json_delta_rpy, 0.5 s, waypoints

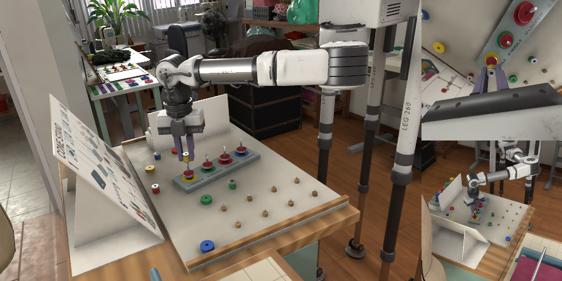R 752 -44 96, -1 0 -100, -80 59 0, 17. Base. Camera 1040 666 501, -41 -80 -44, -86 50 -10

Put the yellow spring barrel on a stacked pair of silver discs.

{"arm": {"position": {"x": 0.0, "y": -0.1, "z": -10.7}, "grip": 0.00}, "base": {"forward": -0.1, "left": 0.1, "turn_left": 0.0}}
